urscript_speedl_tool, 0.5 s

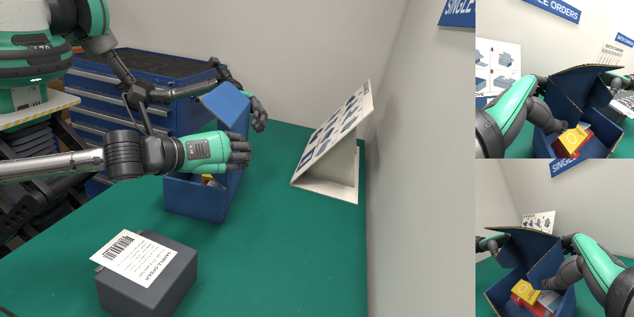R -9 265 518, 24 54 81, 94 -34 -5, 74, tips 15 2 125, 21 91 125, 4 91 125, -12 92 121, -27 93 108. L 30 271 684, -18 54 -82, -85 33 41, 75, tips 15 -2 124, 21 -91 126, 4 -92 125, -12 -92 122, -28 -93 108. Base. Camera 1244, 4 48 88, 100 -9 0

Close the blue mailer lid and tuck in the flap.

speedl(in_tool([0.019, -0.028, 0.022, 0.30, 0.00, -0.59]), a=5) # right
rq_move(58) # right
set_thumb([0.000, 0.000, 0.000]) # right
set_index([0.000, 0.000, 0.000]) # right
set_middle([0.000, 0.000, 0.000]) # right
set_ring([0.000, 0.000, 0.000]) # right
set_little([0.000, 0.000, 0.000]) # right
speedl(in_tool([0.017, 0.027, 0.022, -0.31, -0.01, 0.58]), a=5) # left
rq_move(59) # left
set_thumb([-0.002, -0.002, 0.002]) # left
set_index([0.000, 0.000, 0.000]) # left
set_middle([0.000, 0.000, 0.000]) # left
set_ring([0.000, 0.000, 0.000]) # left
set_little([0.000, 0.002, 0.001]) # left
set_base([0.000, 0.000, 0.000])
